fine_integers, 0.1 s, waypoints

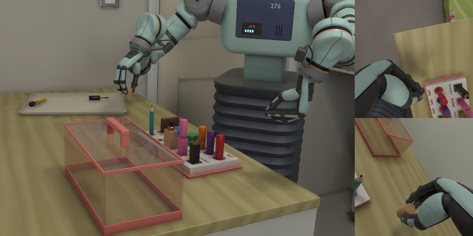R 467 -314 937, 0 0 -100, 92 -39 0, 16, tips 13 24 104, 20 53 105, 5 53 105. L 621 115 957, -9 -88 -47, -4 -47 88, 0, tips 10 -34 103, 18 -38 104, 3 -42 105. Base. Camera 1553 234 1195, -91 -33 -27, -35 94 4
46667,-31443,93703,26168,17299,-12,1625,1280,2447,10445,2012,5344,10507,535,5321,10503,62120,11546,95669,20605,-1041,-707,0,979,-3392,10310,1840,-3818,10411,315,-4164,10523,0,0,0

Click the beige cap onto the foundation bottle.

49548,-27009,94523,25362,18576,109,219,1286,2985,10309,1970,5069,10475,524,5099,10449,62098,11563,95683,20609,-1020,-742,0,1094,-3594,10253,1887,-4053,10420,339,-4082,10441,-26,10,0
